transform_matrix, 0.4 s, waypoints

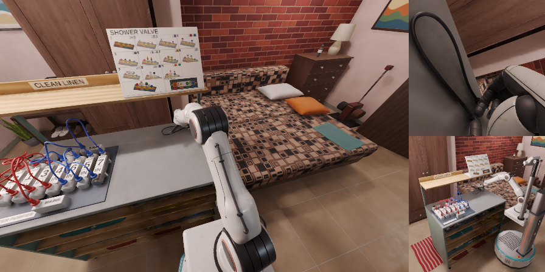R 861 41 866, 23 -44 -87, 95 31 10, 0, tips 24 51 155, 26 80 157, 9 62 105, -14 57 94, -30 56 85. Base. Head -15 43. Camera 22 135 1542, 71 -19 -68, -26 -97 0
matrix: -0.227 0.946 0.232 0.861 0.843 0.310 -0.439 0.041 -0.488 0.096 -0.868 0.866; gripper: 0.000; thumb: 0.024 0.051 0.155; index: 0.026 0.080 0.157; middle: 0.009 0.062 0.105; ring: -0.014 0.057 0.094; little: -0.030 0.056 0.085
base: 0.000 0.000 0.000
head: -0.262 0.750

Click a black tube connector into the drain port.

matrix: -0.229 0.946 0.229 0.861 0.842 0.310 -0.441 0.040 -0.489 0.092 -0.868 0.862; gripper: 0.001; thumb: 0.025 0.055 0.152; index: 0.027 0.076 0.155; middle: 0.009 0.062 0.101; ring: -0.014 0.057 0.090; little: -0.030 0.056 0.081
